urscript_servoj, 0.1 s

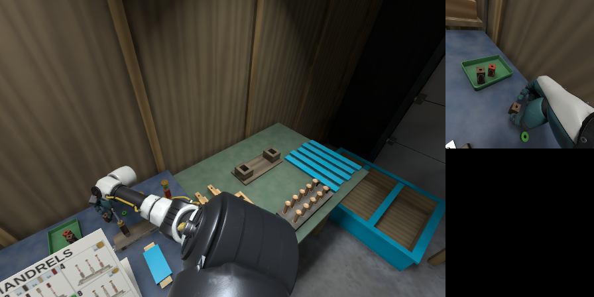R joints 25 28 61 42 -53 -4, 556 -431 848, 5 25 -97, 98 -18 0, 20, tips 15 22 125, 15 71 125, 7 43 74, -10 41 66, -21 39 59. Torso joints 446. Base. Head -79 40. Camera 9 -89 1559, 15 -75 -64, -98 -20 0
servoj([0.4412, 0.4816, 1.0619, 0.7282, -0.9174, -0.0643])
rq_move(202)
set_thumb([0.015, 0.022, 0.125])
set_index([0.015, 0.071, 0.125])
set_middle([0.007, 0.043, 0.074])
set_ring([-0.010, 0.041, 0.066])
set_little([-0.021, 0.039, 0.059])
set_torso([0.446])
set_base([0.000, 0.000, 0.0000])
set_head([-1.3704, 0.6936])

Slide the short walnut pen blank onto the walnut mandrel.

servoj([0.4595, 0.4653, 0.9882, 0.7390, -0.8729, -0.1125])
set_index([0.015, 0.072, 0.125])
set_middle([0.007, 0.043, 0.073])
set_base([0.000, 0.000, 0.0002])
set_head([-1.3683, 0.6940])
